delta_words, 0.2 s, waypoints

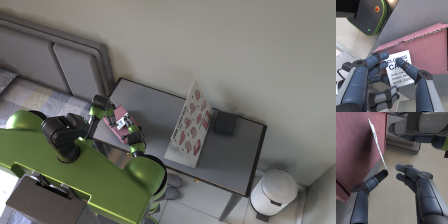R -216 1492 934, -38 18 91, -35 -93 4, 16, tips 0 -18 146, 12 16 147, -12 16 146. L -297 1500 907, 21 95 -21, -15 25 96, 14, tips 0 16 145, 12 -15 147, -12 -15 147. Base. Camera 1633, 1 84 55, 100 -1 0

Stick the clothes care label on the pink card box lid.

R left 2 down 2 away 1 open 1t500499500i500500500m500500500 L right 6 down 9 away 10 tipaway 5 cw 4 tipleft 8 open 1t500501501i500500500m500500500 B500500500
